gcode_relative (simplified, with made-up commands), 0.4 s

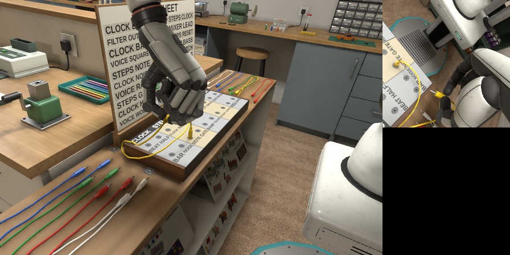R 502 189 147, 17 23 -96, -95 -22 -22, 0, tips 25 53 155, 26 78 157, 9 64 89, -14 61 80, -31 59 72. Base. Camera 234 579 421, 40 -76 -51, -87 -50 6

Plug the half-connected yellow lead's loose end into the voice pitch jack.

G91 G1 X-2.3 Y53.6 Z-14.7 A-10.2 B-2.6 C12.2 S0.0
